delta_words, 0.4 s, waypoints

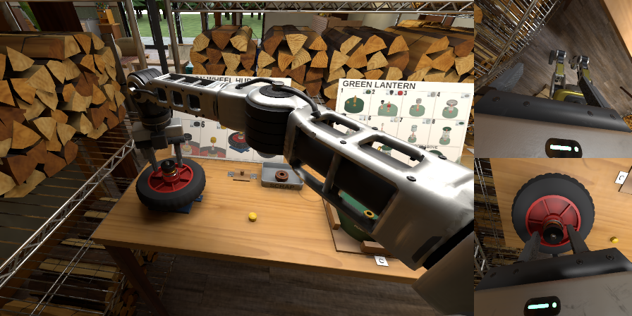R -186 347 432, 0 100 0, 96 0 27, 52. L -293 163 21, 0 100 0, 91 0 40, 110. Base. Head -24 37. Camera 473, 0 60 80, 100 0 0

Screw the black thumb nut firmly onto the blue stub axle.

R up 1 ccw 18 close 26 B500500500
